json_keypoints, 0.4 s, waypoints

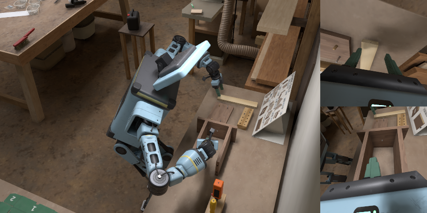R 381 -160 953, -1 82 -57, 100 2 0, 0. L 438 417 833, 32 -7 -94, 22 98 0, 67. Base. Camera 393 -1357 2312, -16 72 -68, 98 18 -5
{"right": {"points": [382.5, -258.6, 1021.8, 371.2, -160.6, 952.7, 391.2, -160.3, 952.8]}, "left": {"points": [399.2, 425.5, 946.1, 447.7, 459.8, 833.0, 428.4, 374.5, 832.7]}, "base": [0.0, 0.0, 0.000]}

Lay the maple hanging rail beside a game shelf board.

{"right": {"points": [383.3, -258.7, 1021.4, 372.0, -160.7, 952.4, 392.0, -160.4, 952.4]}, "left": {"points": [539.8, 384.2, 984.7, 533.3, 430.1, 865.7, 514.0, 344.9, 866.0]}}
